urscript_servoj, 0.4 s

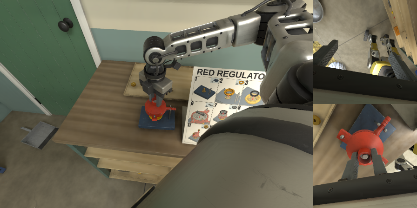R joints 83 66 -101 118 -101 77 -43, 370 -277 928, 0 0 -100, -100 -10 0, 27. L joints -3 124 36 118 -45 98 -137, 292 278 1247, 0 0 -100, 0 -100 0, 110. Torso joints 475. Base. Head -41 51. Camera 98 -49 1342, 48 -41 -77, -65 -76 0
servoj([1.4468, 1.1576, -1.7543, 2.0544, -1.7593, 1.3371, -0.7454]) # right
rq_move(191) # right
servoj([-0.0562, 2.1666, 0.6329, 2.0547, -0.7835, 1.7031, -2.3871]) # left
rq_move(0) # left
set_torso([0.475])
set_base([0.000, 0.000, 0.0000])
set_head([-0.7075, 0.8864])

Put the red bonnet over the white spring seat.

servoj([1.4445, 1.1574, -1.7549, 2.0538, -1.7614, 1.3344, -0.7444]) # right
rq_move(145) # right
set_base([0.000, 0.000, -0.0003])
